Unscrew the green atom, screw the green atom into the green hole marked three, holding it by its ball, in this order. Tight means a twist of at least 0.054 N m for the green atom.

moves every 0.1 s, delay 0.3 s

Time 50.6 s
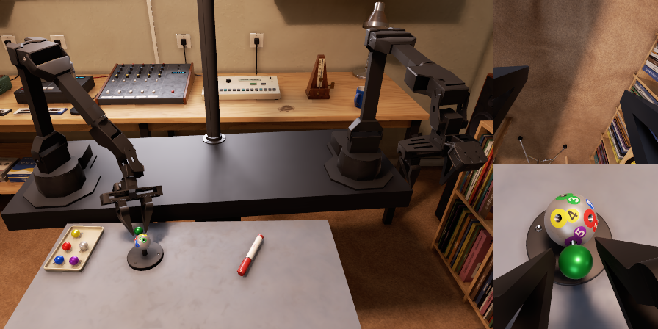C534 R431655406520570432412482456030 L597615401500600501600500508066

R504493497514555444500
R504492497514555444500
R504493497514555444500
R504493497514555444500
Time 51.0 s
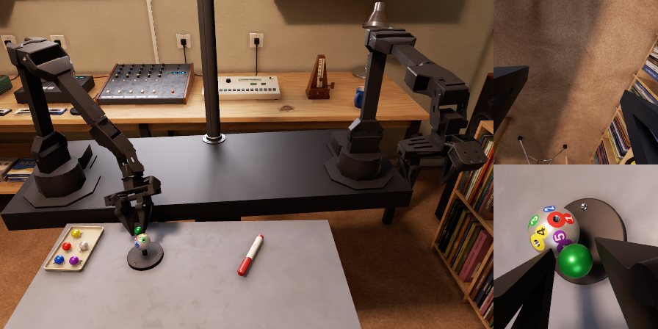C534 R431655406520571432411542518030 L597615401500600501600500508066

R504493497515556443500
R504493498515555444500
R504493498515555444500
R504493498515555444500
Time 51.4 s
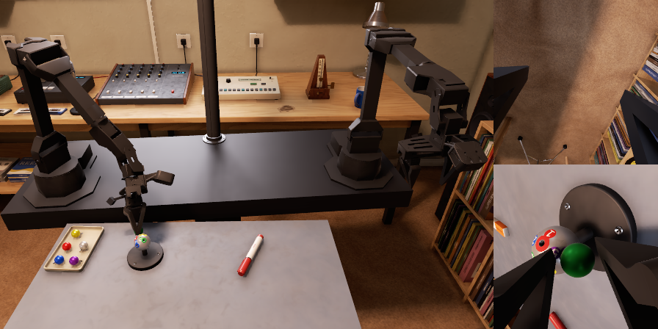C534 R431655406520570432476571566030 L597615401500600501600500508066

R504493498515556443500
R504493498515556443500
R504493498514556443500
R504493498514555443500
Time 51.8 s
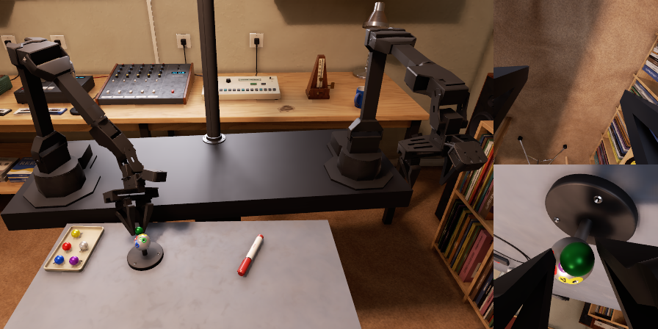C534 R431655406520570432559547566030 L597615401500600501600500508066

R504493498514555444500
R503494498512545453500
R503494499507529470500
hold
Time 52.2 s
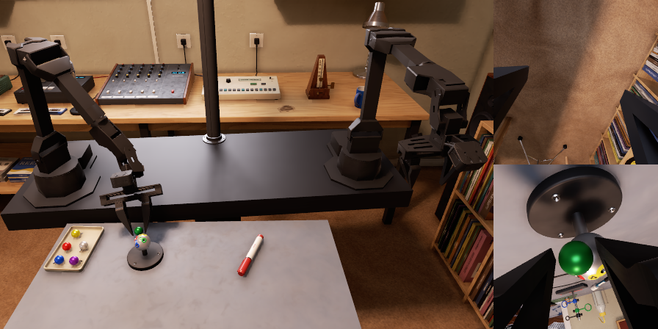C534 R431655406520570431598487515030 L597615401500600501600500508066

R503494499500504494500
hold
hold
R503494499499500498495
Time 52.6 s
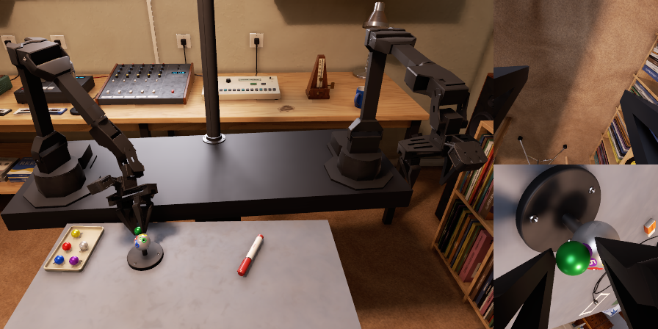C534 R431655406520570431583451474030 L597615401500600501600500508066

hold
R503494499499500499495
hold
R504494498499499499495
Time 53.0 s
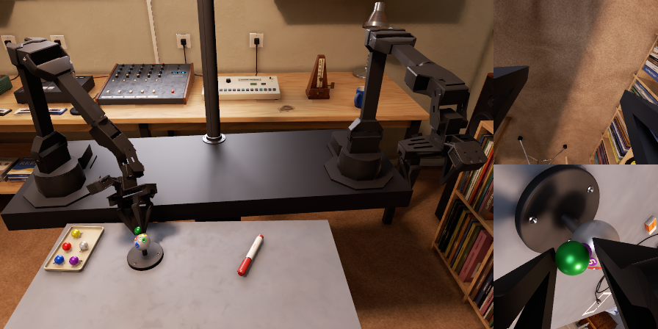C534 R431655406520570431582450473025 L597615401500600501600500508066

hold
R504493498496490507495
R505493498491474523504
R505493498487459539500
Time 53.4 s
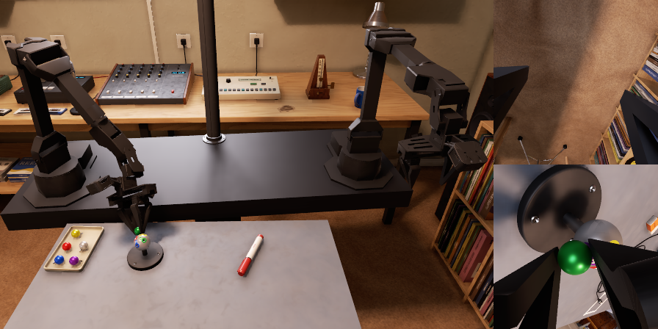C534 R431655406519570431582451473021 L597615401500600501600500508066

R505493498484450548500
R504493498484447551500
R504494498483446552500
R504494497483446552500
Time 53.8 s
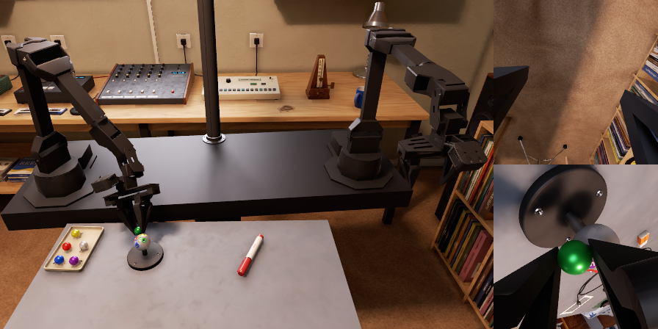C534 R431655406519570431594468494021 L597615401500600501600500508066

R503494497483446552500
R503494497483446553500
R503494497483446553500
R502494496483446553500
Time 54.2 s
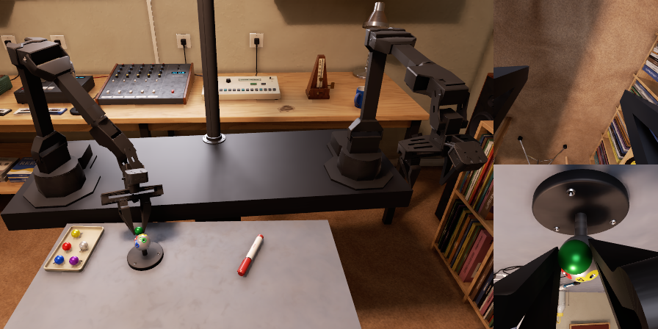C534 R431655406520570431581527551021 L597615401500600501600500508066

R502494496483447552500
R502493495483447552500
R502493495483447552500
R502493495483447552500
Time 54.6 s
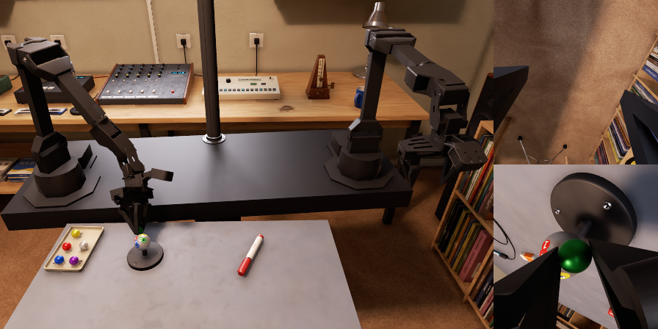C534 R432655406520570432509568573021 L597615401500600501600500508066

R502492494482447552500
R503492494482446552500
R503492494482446552500
R503492494482445552500
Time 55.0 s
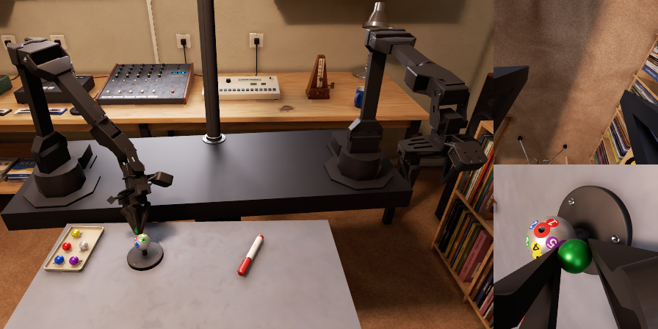C534 R431655407520571432432560542021 L597615401500600501600500508066

R504491495482445552500
R504491496482445553500
R504492497483445552500
R504492497483446552500
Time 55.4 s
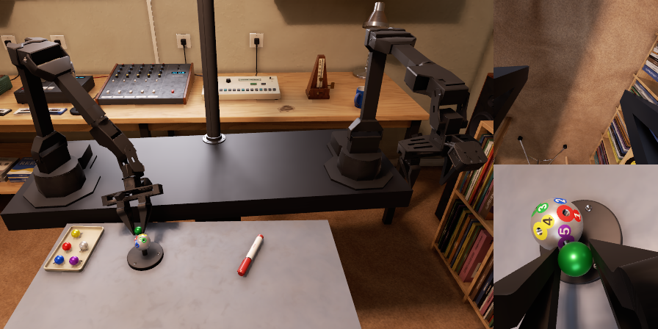C534 R431655406519571432402509482021 L597615401500600501600500508066

R504492497483446552500
R503492497483446552500
R503492496483446552500
R503492496485453545500
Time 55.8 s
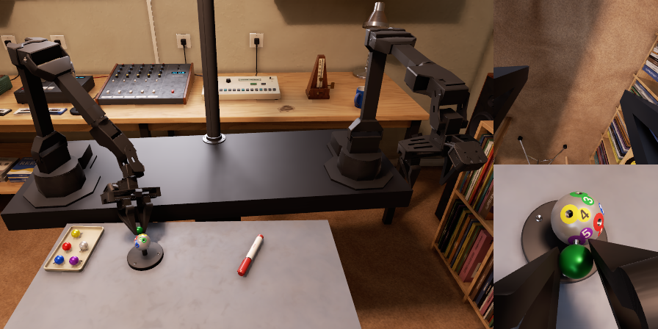C534 R431655406520570432443451434021 L597615401500600501600500508066

R503492496488464534500
R503492496492477521510
R503492496495488510509
hold
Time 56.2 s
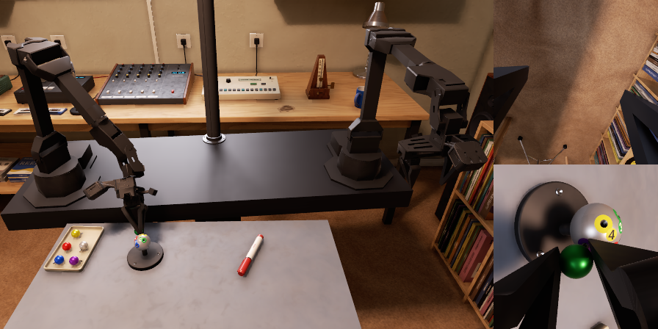C534 R431655406519570432514429431021 L597615401500600501600500508066

hold
R504492497501509489500
R504492497506526473500
R504492497510541457500
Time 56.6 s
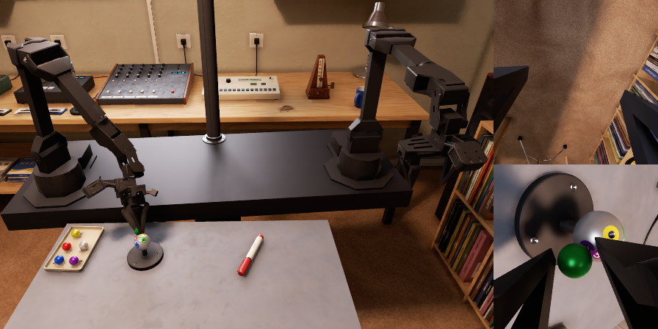C534 R431655406519570432549433445030 L597615401500600501600500508066

R504492497513551448500
R504492497514554445500
R504492497514555444500
R504492497514555443500
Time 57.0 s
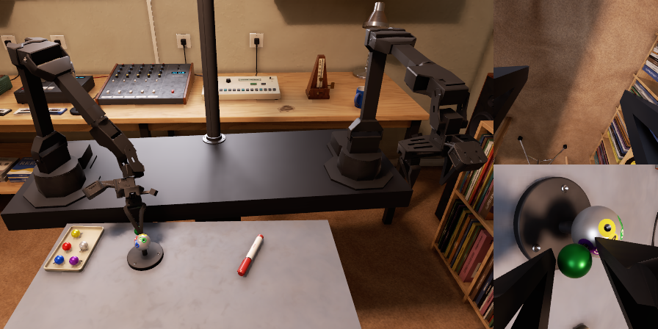C534 R431655406519570432521429433030 L597615401500600501600500508066

R504492497514555443500
R504492497514555444500
R503492497514555444500
R503492497515555444500
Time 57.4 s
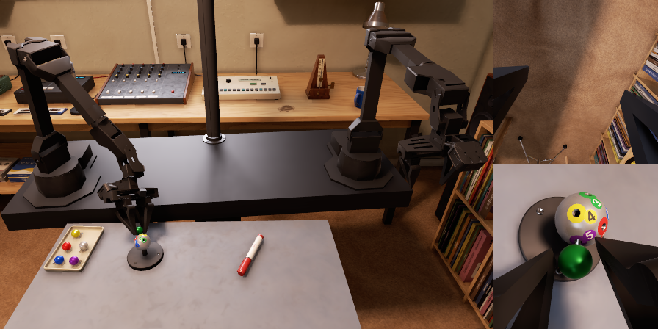C534 R431655406519570432439454435030 L597615401500600501600500508066

R503492497515556443500
R503492497515556443500
R504492497514556443500
R504492497514555443500
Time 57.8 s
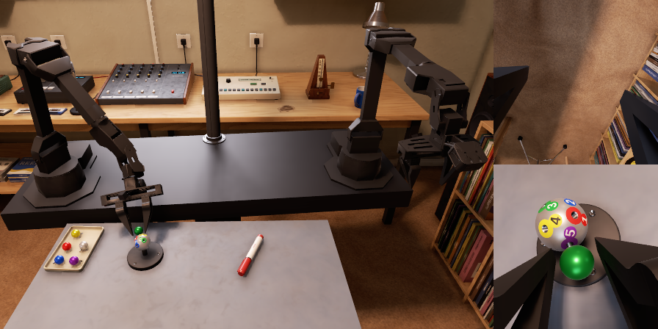C534 R431655406519570431403505477030 L597615401500600501600500508066

R504492497514555443500
R504492497514555443500
R503492498514555443500
R503493498515555443500
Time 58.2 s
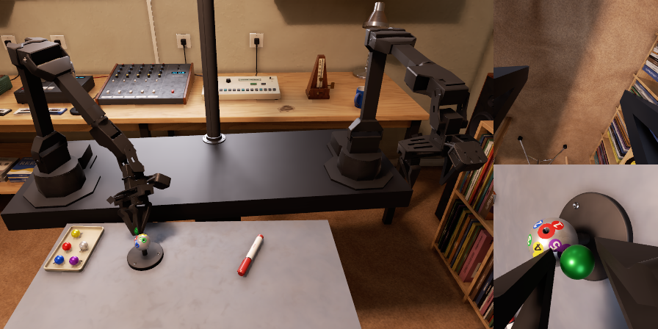C534 R431655406519570431438563547030 L597615401500600501600500508066

R503493498515555444500
R503493498515555444500
R503493498515555444500
R503493498514555443500
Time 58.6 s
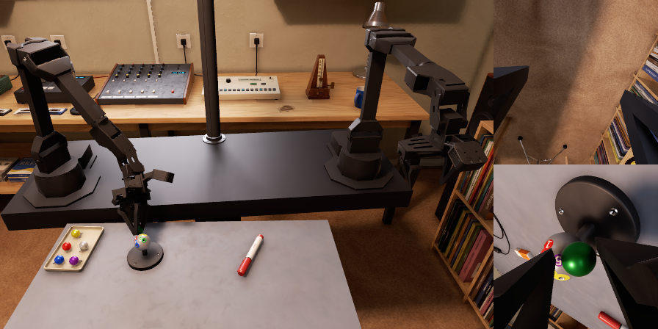C534 R431655406520570431521566573030 L597615401500600501600500508066

R503492498514555443500
R503493498514555443500
R503493498514555444500
R502493498512545453500
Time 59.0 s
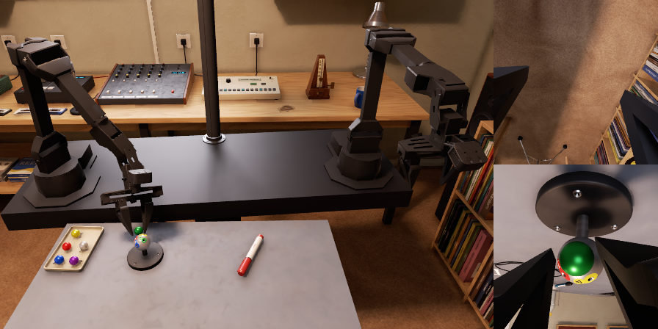C534 R431655406519570431582527551030 L597615401500600501600500508066

R502493498507529470500
hold
hold
R503493498499501497495
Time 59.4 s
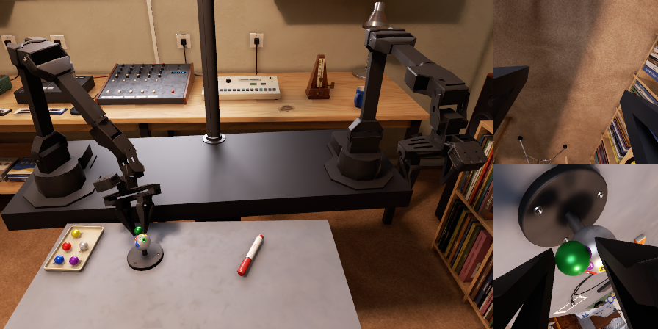C534 R431655406519570431590460485030 L597615401500600501600500508066

hold
R503493498499500498495
R503493498499500498500
R504492498499500498495
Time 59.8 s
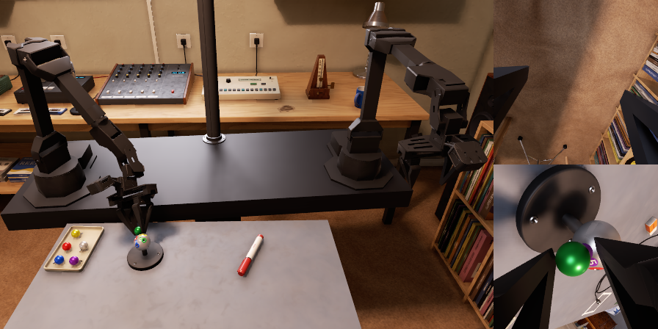C534 R431655406519570431583451473025 L597615401500600501600500508066

hold
R504492498498497501495
R504492497494483514504
R504492497489467531500
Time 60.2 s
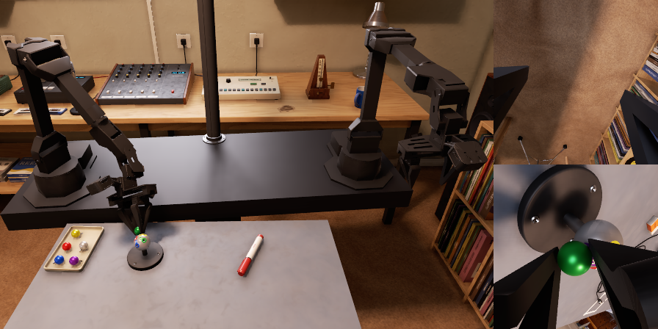C534 R431655406519570431583451473021 L597615401500600501600500508066

R504492497485453544500
R504492497484448550500
R504493497483446552500
R504493497484446552500
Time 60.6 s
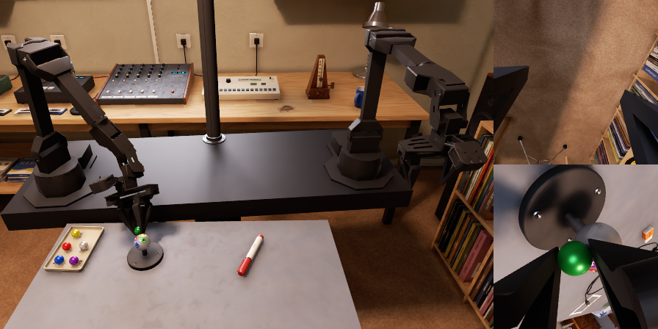C534 R431655406519570431592462487021 L597615401500600501600500508066

R503493497484446552500
R503493497484447552500
R502493496483447552500
R502493496483447551500
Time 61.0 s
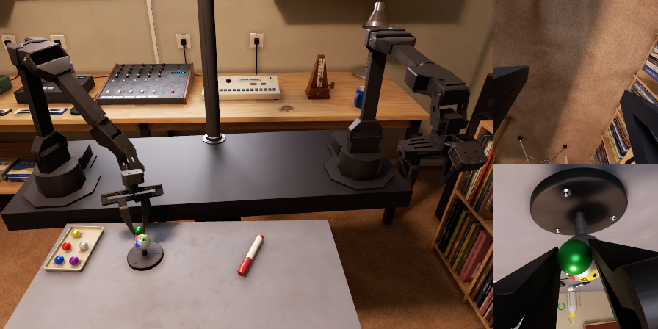C534 R431655406520570431591513539021 L597615401500600501600500508066

R502493496483447552500
R501493495483446552500
R501492495482447552500
R501492495482447552500
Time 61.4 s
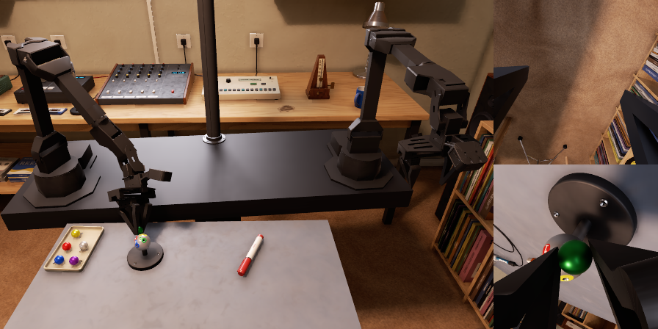C534 R432655406520570432521565573021 L597615401500600501600500508066

R501492494482446552500
R502491494482446553500
R502491494482446552500
R502490494482446552500
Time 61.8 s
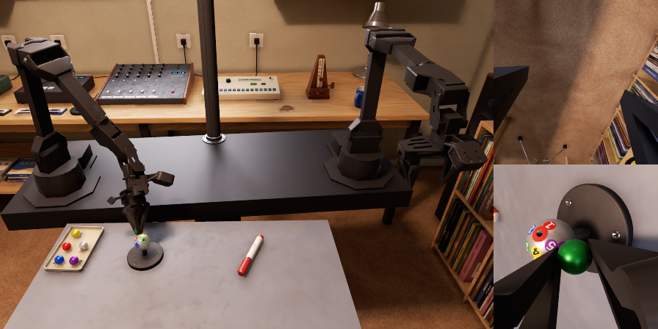C534 R432655407520571432449567554021 L597615401500600501600500508066

R503490494482446552500
R504490495482445552500
R504490495483446552500
R504491496483446552500
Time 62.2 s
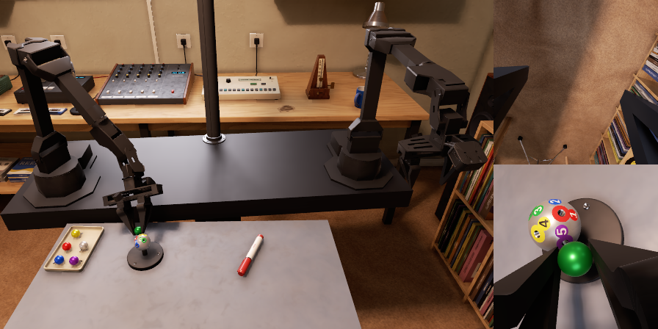C534 R431656407519571432402517490021 L597615401500600501600500508066

R504491496483446552500
R504491496483446551500
R504491496483446551500
R504491495483448549500
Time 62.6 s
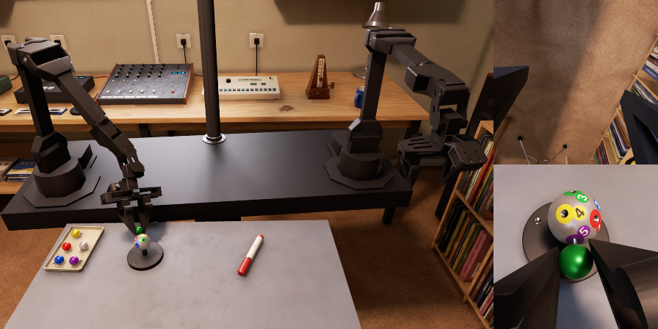C534 R431655406519570432427463442021 L597615401500600501600500508066

R503491495486458540500
R503491495489470528510
R503491495493483515509
hold
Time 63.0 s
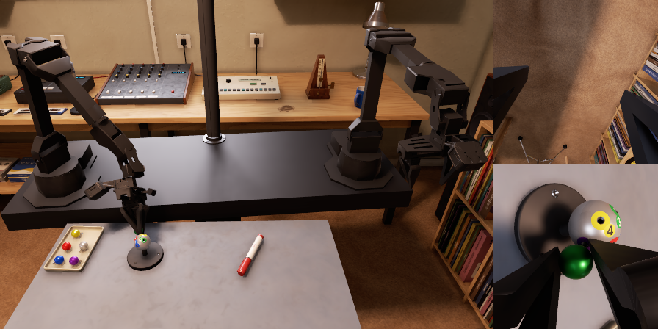C534 R431655406519570432513429431021 L597615401500600501600500508066

hold
R503492497499502496500
R503492497503517482500
R503492497508534465500
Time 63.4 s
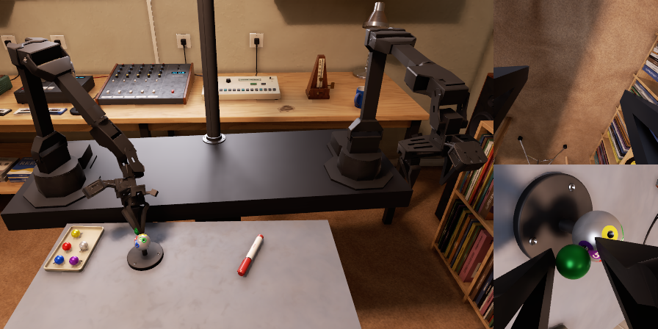C534 R431655406519570431548432445030 L597615401500600501600500508066

R503492497512547451500
R503492497514553446500
R503492497514555444500
R503492497514555444500
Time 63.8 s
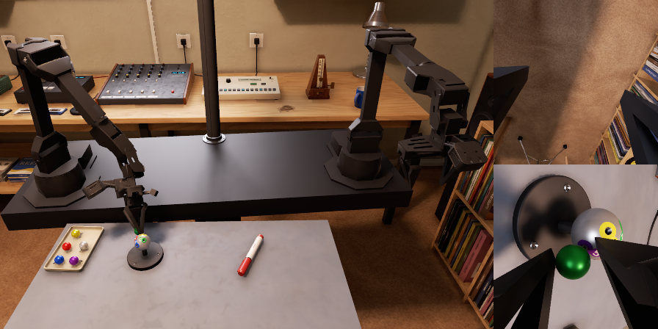C534 R431655406519570431530429436030 L597615401500600501600500508066

R504492497514555443500
R504492498514555443500
R504492498514555443500
R503492498514555443500
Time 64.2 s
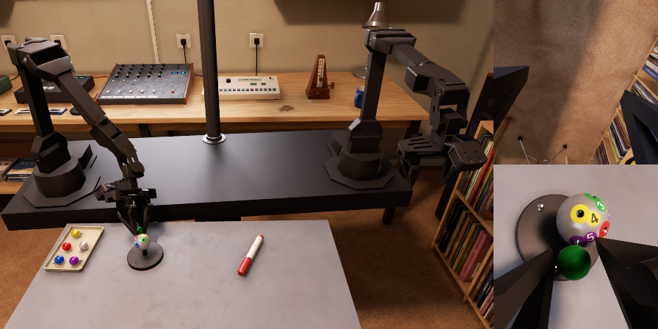C534 R431655406519570431449447432030 L597615401500600501600500508066

R503492498514555444500
R503492498514555444500
R503492498514555444500
R504492498514555443500
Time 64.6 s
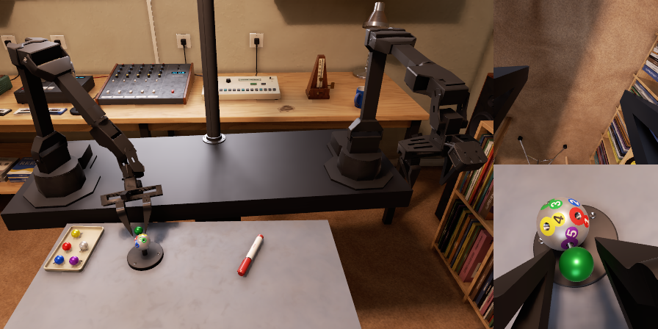C534 R431655406519570431405497470030 L597615401500600501600500508066

R504492497514555443500
R504492497514555443500
R504492497514555443500
R503492497514555443500
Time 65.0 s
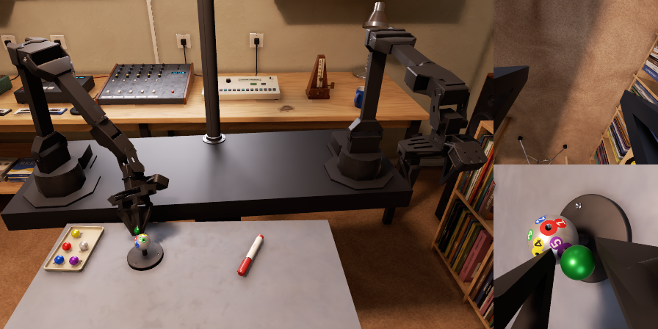C534 R431655406519570431429558540030 L597615401500600501600500508066

R503493497514555443500
R503493498514555444500
R503493498514555444500
R503493498515555444500
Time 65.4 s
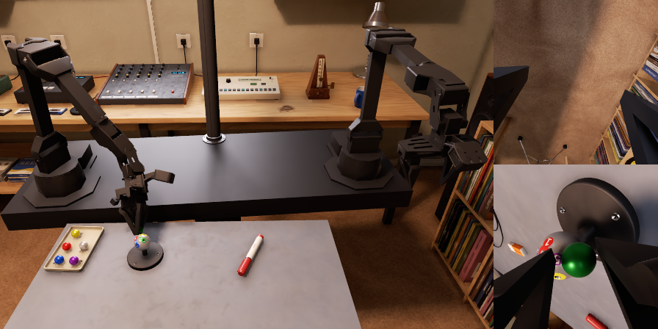C534 R431655406519570431510568572030 L597615401500600501600500508066

R503492498514555443500
R504492498514555443500
R504492497514555443500
R504492497513552446500
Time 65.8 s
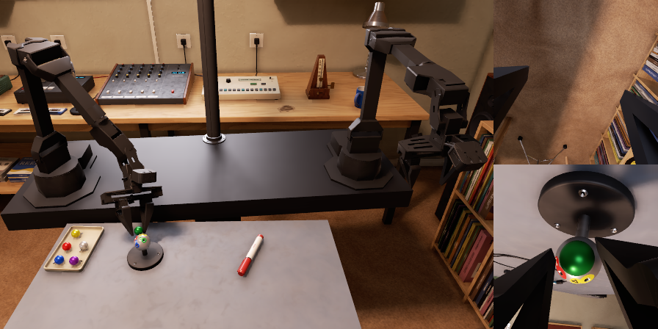C534 R431655406519570431575535556030 L597615401500600501600500508066

R504492497509537460500
R504492497505521477500
hold
hold
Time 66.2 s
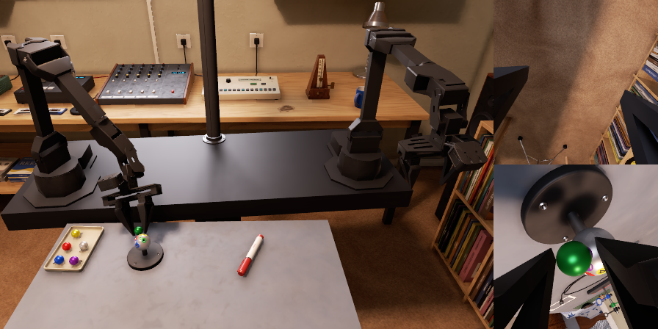C534 R431655406519570431596473499030 L597615401500600501600500508066

R504492498499501497495
hold
R504492498499500497495
hold
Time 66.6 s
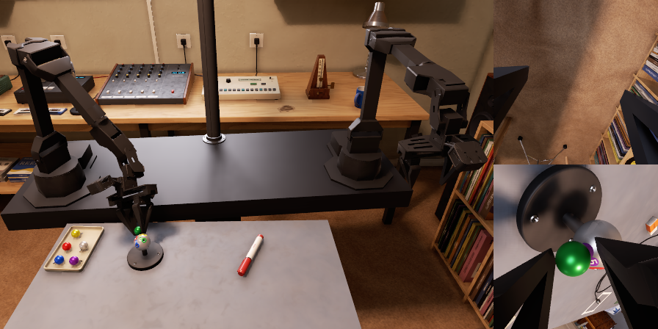C534 R431655406519570431583452473030 L597615401500600501600500508066

R505492497498500497495
hold
R505492498498497500495
R505492498494482515504
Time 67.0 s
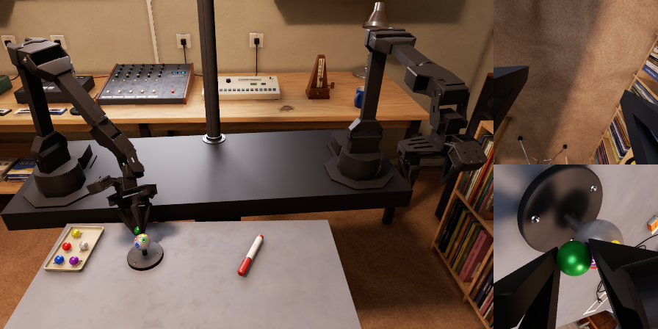C534 R431655406518570431583451472021 L597615401500600501600500508066

R505493498489465532500
R505493498486452545500
R505493498484447550500
R505493498484446551500
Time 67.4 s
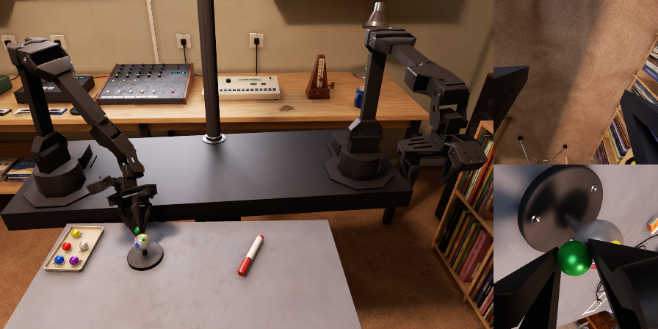C534 R431655406518570431585454476021 L597615401500600501600500508066

R504494498484446552500
R504494498484446552500
R503494498484447552500
R503494497484447552500
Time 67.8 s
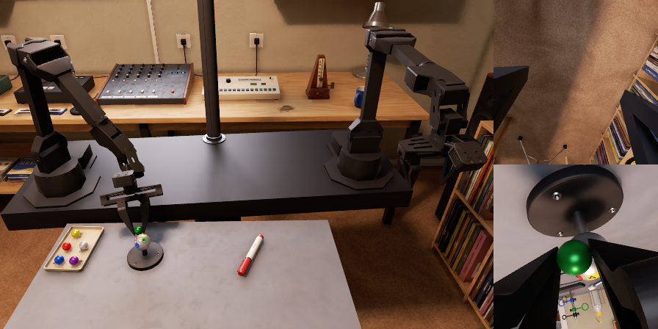C534 R431655406519570431595505532021 L597615401500600501600500508066

R502494497483447552500
R502494496483447552500
R502494495483447552500
R502493495483446552500
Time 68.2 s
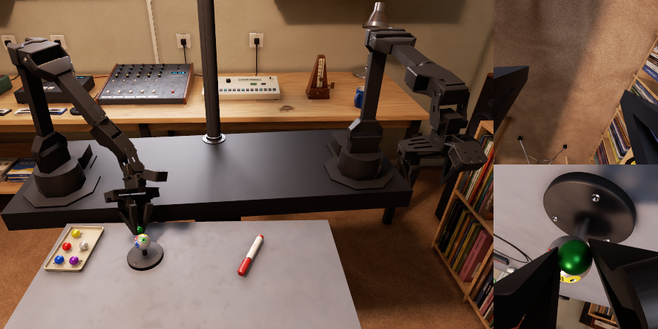C534 R432655406520570431540558571021 L597615401500600501600500508066

R502493495483446552500
R502492495483446552500
R502491495483446552500
R502491494482446552500
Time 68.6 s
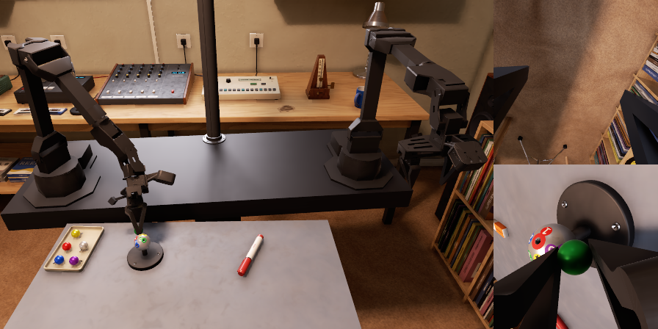C534 R432656407520570432458569559021 L597615401500600501600500508066

R503491494482445552500
R503490495482445552500
R504490495482444553500
R504491497483445552500
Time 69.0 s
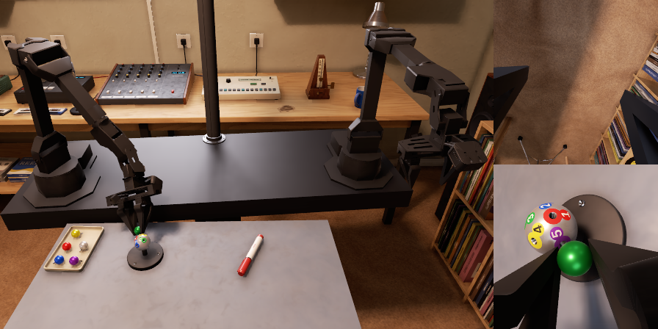C534 R431656407519571432405531506021 L597615401500600501600500508066

R503491497483446552500
R503491497483446552500
R503491497483446552500
R503492497483446552500
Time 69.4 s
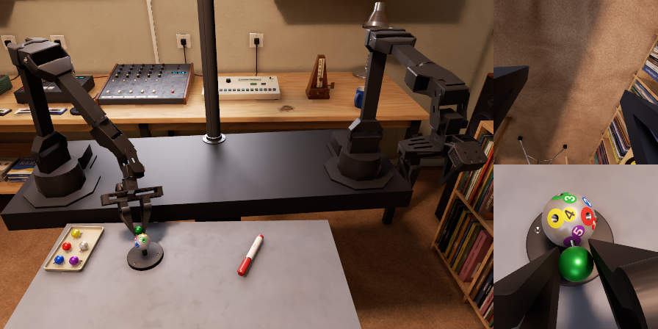C534 R431656406519570432420471448021 L597615401500600501600500508066

R503492497484447551500
R503491496486457541500
R503491496490470528510
R503491496493484514500
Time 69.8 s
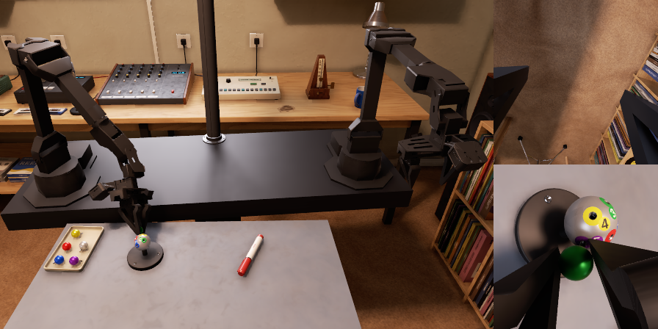C534 R431656406519570432492432427021 L597615401500600501600500508066

R504491496496492506500
hold
R504492497499501497500
R505492497503515482500
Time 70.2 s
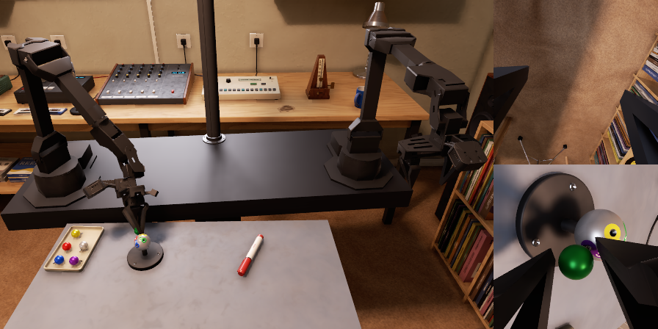C534 R431656406519570431546432443030 L597615401500600501600500508066

R505492497507532466500
R504492496511545453500
R503492497512550448500
R503492496513552447500
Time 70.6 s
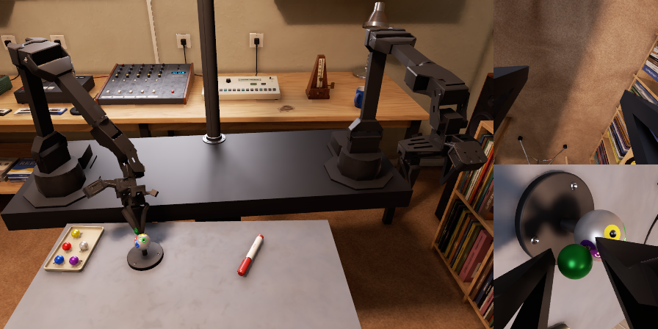C534 R431656406519570431545432442031 L597615401500600501600500508066

R503492497513552447500
R503493497513552447500
R504492497513552446500
R504492497513552446500
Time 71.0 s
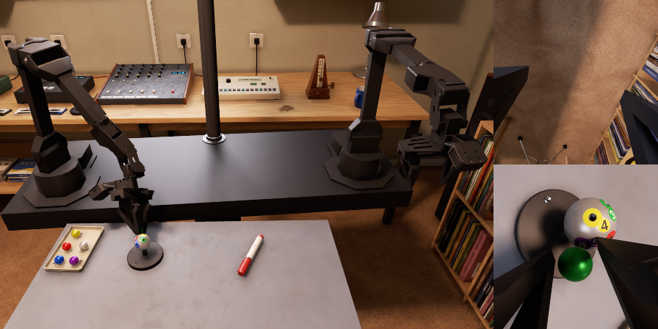C534 R431655406519570431472437428031 L597615401500600501600500508066

R503492497513552446500
R503493497513552446500
R503493497513552447500
R503493497513552447500
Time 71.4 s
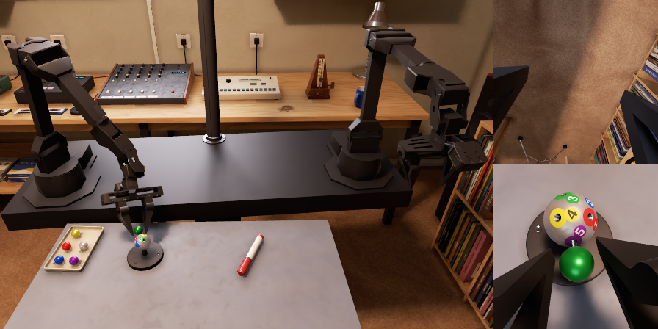C534 R431655406519570431411482457031 L597615401500600501600500508066

R503493497514552447500
R503493497514552446500
R503493497514553446500
R503493497513553446500
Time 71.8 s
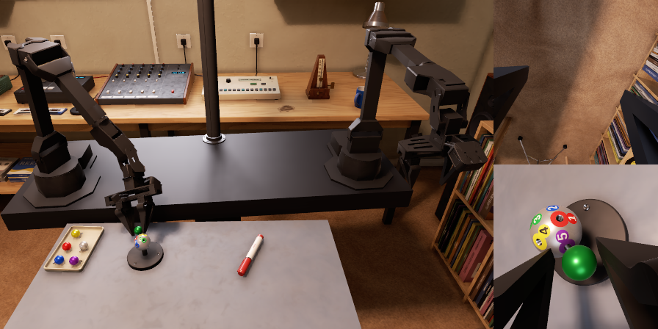C534 R431655406519570431410540515031 L597615401500600501600500508066

R502492497513553446500
R502492496513553446500
R503493497513550449500
R503493497509536462500
